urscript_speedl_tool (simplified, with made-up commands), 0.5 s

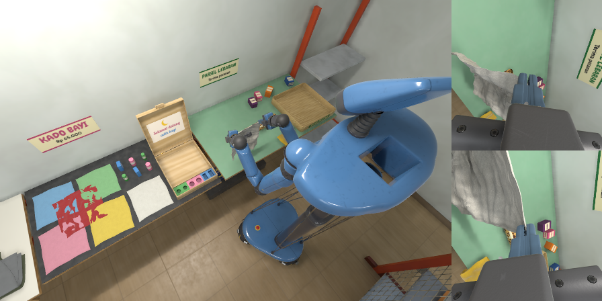R 286 1095 942, -36 73 58, -39 -68 62, 2. L 81 1095 813, -18 71 69, -18 -71 68, 2. Base. Camera 2323, 4 84 54, 100 -5 0

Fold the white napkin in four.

right: speedl(in_tool([0.000, -0.034, 0.035, 0.00, 0.00, 0.00]), a=5)
right: rq_move(255)
left: speedl(in_tool([-0.001, -0.036, 0.034, 0.00, 0.00, 0.00]), a=5)
left: rq_move(255)
set_base([0.000, 0.000, 0.000])
